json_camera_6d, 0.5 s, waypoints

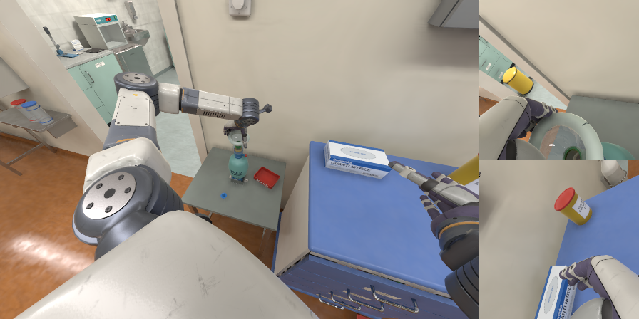R 357 27 321, -5 -60 80, 94 23 23, 96, tips 15 -12 123, 21 106 124, 4 106 125, -13 107 122, -28 104 102. L -5 -99 750, 2 68 73, 52 62 -59, 96, tips 14 14 122, 22 -109 123, 4 -98 126, -13 -98 122, -28 -98 105. Base. Head 46 48. Camera 1530, 0 -67 -74
{"right": {"position": [0.357, 0.027, 0.321], "rotation": [0.325, -0.767, -0.553, 0.944, 0.230, 0.235], "gripper": 0.096, "thumb": [0.015, -0.012, 0.123], "index": [0.021, 0.106, 0.124], "middle": [0.004, 0.106, 0.125], "ring": [-0.013, 0.107, 0.122], "little": [-0.028, 0.104, 0.102]}, "left": {"position": [-0.005, -0.099, 0.750], "rotation": [0.856, -0.389, 0.341, 0.517, 0.618, -0.592], "gripper": 0.096, "thumb": [0.014, 0.014, 0.122], "index": [0.022, -0.109, 0.123], "middle": [0.004, -0.098, 0.126], "ring": [-0.013, -0.098, 0.122], "little": [-0.028, -0.098, 0.105]}, "base": [0.000, 0.000, 0.000], "head": [0.810, 0.832]}

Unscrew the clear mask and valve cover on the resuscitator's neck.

{"right": {"position": [0.357, 0.026, 0.322], "rotation": [0.324, -0.768, -0.552, 0.945, 0.229, 0.235], "gripper": 0.096, "thumb": [0.015, -0.012, 0.123], "index": [0.021, 0.106, 0.124], "middle": [0.004, 0.106, 0.125], "ring": [-0.013, 0.107, 0.122], "little": [-0.028, 0.104, 0.102]}, "left": {"position": [-0.006, -0.099, 0.752], "rotation": [0.040, -0.738, 0.674, 0.999, 0.029, -0.028], "gripper": 0.087, "thumb": [0.014, 0.001, 0.124], "index": [0.020, -0.085, 0.129], "middle": [0.004, -0.092, 0.126], "ring": [-0.013, -0.098, 0.122], "little": [-0.028, -0.098, 0.105]}, "base": [0.000, 0.000, 0.000], "head": [0.807, 0.830]}
